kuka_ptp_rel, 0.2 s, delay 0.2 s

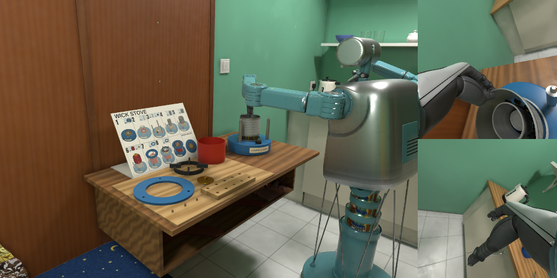R joints 74 98 -39 113 77 -84 44, 424 -521 283, 0 0 -100, 88 -48 0, 96, tips 15 -12 123, 21 106 124, 4 106 125. L joints 104 30 -86 73 90 -61 5, 643 120 190, -5 0 -100, -77 63 4, 0, tips 15 -41 123, 24 -50 125, 6 -51 124. Torso joints 243. Base. Camera -561 1283 538, 77 -56 -29, -58 -81 2

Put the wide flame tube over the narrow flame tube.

L: PTP_REL {A1 -1.06, A2 0.08, A3 -0.16, A4 0.21, A5 -0.73, A6 0.93, A7 0.10}
L: GRIP(0.4)
